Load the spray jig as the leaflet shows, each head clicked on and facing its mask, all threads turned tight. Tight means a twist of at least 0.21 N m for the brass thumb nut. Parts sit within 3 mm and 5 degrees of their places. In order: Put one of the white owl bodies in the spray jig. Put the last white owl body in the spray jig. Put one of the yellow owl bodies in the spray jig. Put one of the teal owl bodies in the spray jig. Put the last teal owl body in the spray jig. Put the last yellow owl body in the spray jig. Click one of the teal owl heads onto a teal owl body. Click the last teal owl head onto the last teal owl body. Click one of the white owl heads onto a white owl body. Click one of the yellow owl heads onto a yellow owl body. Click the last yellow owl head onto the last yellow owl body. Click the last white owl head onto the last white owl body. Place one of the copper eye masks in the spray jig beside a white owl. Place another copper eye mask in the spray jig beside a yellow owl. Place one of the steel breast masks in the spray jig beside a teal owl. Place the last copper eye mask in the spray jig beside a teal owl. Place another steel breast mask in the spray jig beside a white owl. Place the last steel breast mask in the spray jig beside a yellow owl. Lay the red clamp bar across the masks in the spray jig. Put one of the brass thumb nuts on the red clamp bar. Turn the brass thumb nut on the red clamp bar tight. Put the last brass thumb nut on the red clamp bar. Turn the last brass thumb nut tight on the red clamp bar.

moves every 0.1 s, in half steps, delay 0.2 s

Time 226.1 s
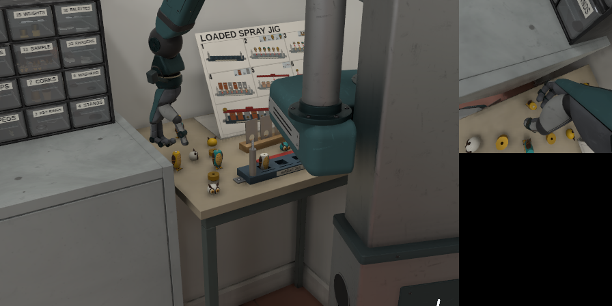C525 R467619525549580466434560546028t515530624i523573599m505573605e508491500

R500534500
R503534499
R503528497
R505522498
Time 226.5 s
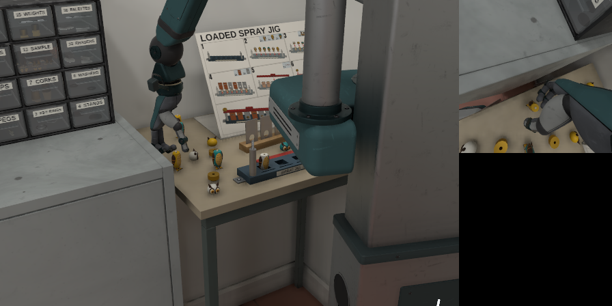C525 R467624525549580466434560546028t515530624i523573599m505573605e507494501

R503512497
hold
hold
R500500500
